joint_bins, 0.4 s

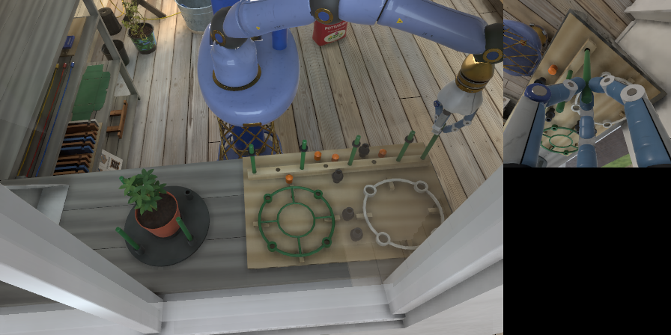R joints -51 54 16 47 -13 80 54, 393 519 182, 0 0 -100, 99 14 0, 6, tips 0 -11 146, 9 6 146, -10 5 146. Torso joints 578. Base. Camera 920 60 887, -54 -3 -84, 5 100 -7

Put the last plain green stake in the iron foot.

150 97 127 155 134 131 120 0 128 128 128 128 128 128 128 128 128 128 128 128 128
